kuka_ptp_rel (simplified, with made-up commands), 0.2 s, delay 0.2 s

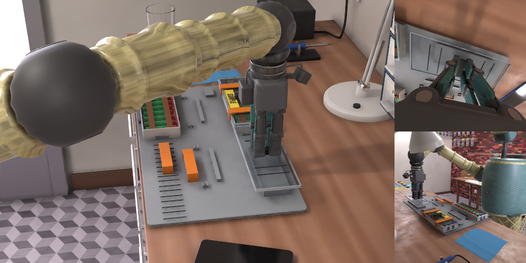R joints 121 21 63 88 -61 -78 52, 795 -6 67, 1 0 -100, 7 -100 0, 13. Torso joints 493. Camera 618 -1033 713, 4 86 -51, 100 -6 -2

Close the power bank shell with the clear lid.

PTP_REL {A1 0.67, A2 -2.63, A3 1.10, A4 2.12, A5 0.95, A6 0.17, A7 4.33}
GRIP(0.0)
SET_torso({t1 2.0})
